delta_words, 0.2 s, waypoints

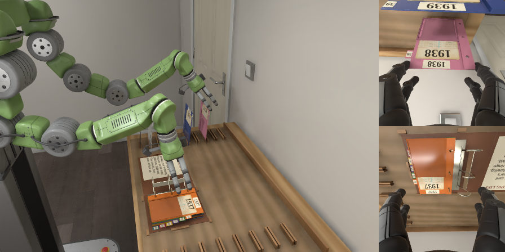R -44 577 752, 18 98 5, -25 0 97, 126, tips 19 -79 144, 18 79 144, -18 79 144, -18 -79 144. L 86 506 1234, 54 83 14, -25 0 97, 121, tips 18 69 146, 18 -68 146, -18 -58 148, -18 59 148. Base. Camera 719, -1 46 89, 100 1 0

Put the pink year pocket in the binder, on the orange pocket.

R right 23 up 9 away 27 tipaway 3 tipright 9t500500500i500500500m500500500r500499500 L right 7 up 17 near 25 tipaway 0 close 15t500495502i500508502m500500500r500500500 B500500500
